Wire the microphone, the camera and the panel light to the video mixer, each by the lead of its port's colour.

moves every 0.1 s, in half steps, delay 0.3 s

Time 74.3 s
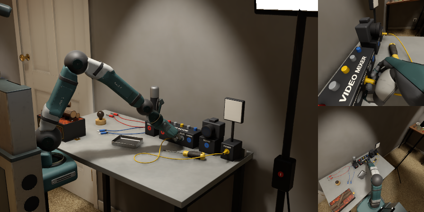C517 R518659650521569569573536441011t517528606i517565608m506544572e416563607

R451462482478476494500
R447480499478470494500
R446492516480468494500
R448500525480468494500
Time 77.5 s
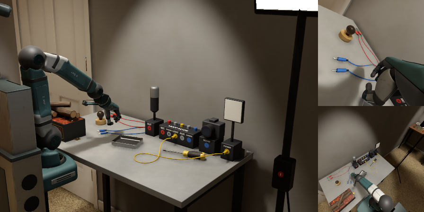C517 R443652675518598497544495590011t517529606i517565608m507543574e377556589

R456512524493466487500
R461522521494472489500
R471532518496478493500
R484532514497488497500
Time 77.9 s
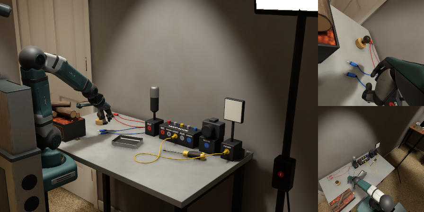C517 R434653680529596497519498598011t517529606i517565608m507543574e378556588

R495526505
R500514500
R500506500
hold
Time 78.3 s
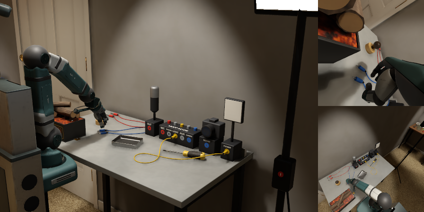C517 R430660683534594498506500600011t517529606i517565608m507543574e381556592

hold
hold
R500516500501504504500t500499500i500501500
R502532500501508506500
R504538499501508506500
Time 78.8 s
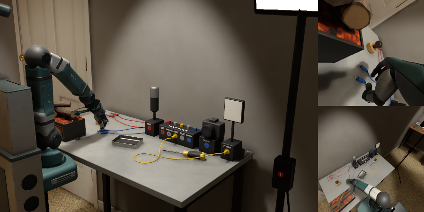C517 R430661683534594498506500600011t517529606i517565608m507543574e381556593

R504532499501506504500
R502524500500504502500
R502516500
hold
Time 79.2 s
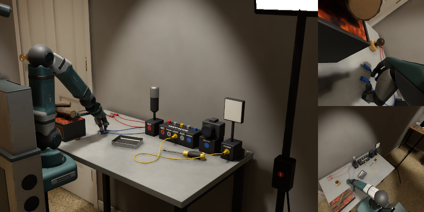C517 R430666683531595497510500599012t517528606i517566608m506543575e384556598

hold
Rt500505500i500495500
hold
hold
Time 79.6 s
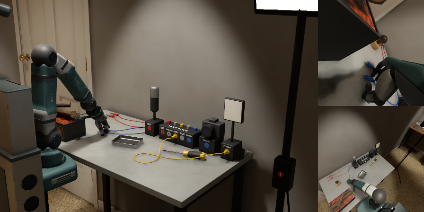C517 R430670683530595497512500599012t517528606i517566608m506543575e385556601

Ri500495500
Rt500501500
Rt500502500i500495500
Rt500498500i500499500
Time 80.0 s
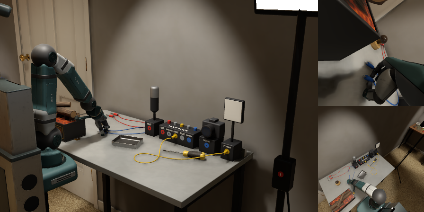C517 R430670683530595497512500599005t517532606i518562608m507543574e385556601

Rt501502498i501497498m500500498
Rt501505497i501495497m500500497
R500502500t501508496i501493496m500500497
R502500500i501494497m500500497
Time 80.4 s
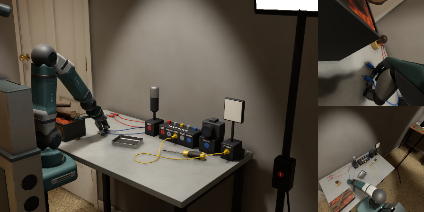C517 R430670683530595497512500599004t517532606i518559608m507543574e385556601

R510500500500502500500t500507498i501493497m500500497
R522500499500506500500t500506499i501492497m500500497
R537502500500510500500m500500497
R547502500500512500500t500506498m500500497
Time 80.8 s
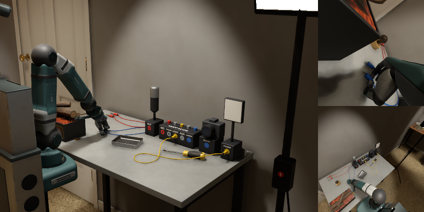C517 R431670682530595497512500599000t518535604i518558607m507543570e385556601

R553502501500512500500m500500497
R553502499500512500500
R543502499500508500500i502492495m500500497
R531502500500506498500t500505498i501494497m500501498
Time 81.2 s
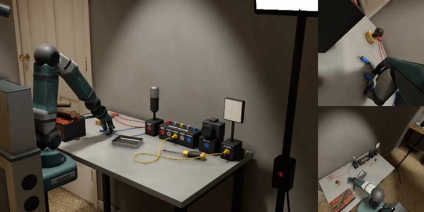C517 R438670683529595495519500598000t518535605i518557608m507543567e387556604

R518502498t500502499i500498499m500500501
R510502498t500499500i500501500
Rt500497500i500503500
Rt500497501
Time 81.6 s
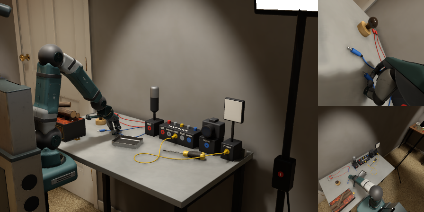C517 R446670683529595493525499597000t518535605i519557608m507544564e390557607

Rt500498500
R500500500500502502500
R500500500502512510500t500502500i499501501
R502502500506522517500i499501501
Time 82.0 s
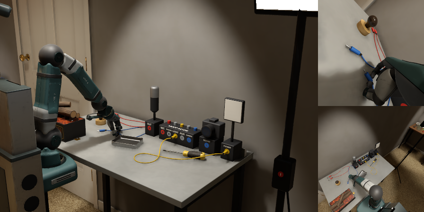C517 R447670683529595493525499597004t518532606i519559607m507543566e391557607

R502502500508528519500i499501501
R502502498509528521500
R502502498508528519500i499502501
R502502500510528518500
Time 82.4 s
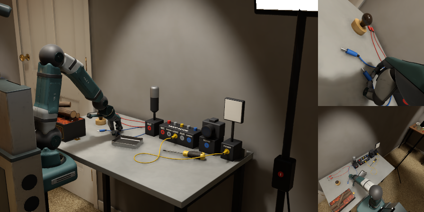C517 R446670683520598493536499593003t518534606i518559607m507543566e391557607

R502502500512530518500
R502502498512530518500
R500500498512530516500
R500502498514528516500
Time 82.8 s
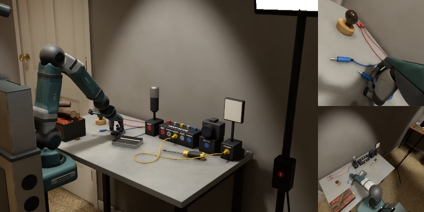C517 R446670683505600497555499584002t518534606i518560608m507543566e391557608

R502502498515528513500
R502502498515528513500
R502502498517528513500
R500502500517528513500
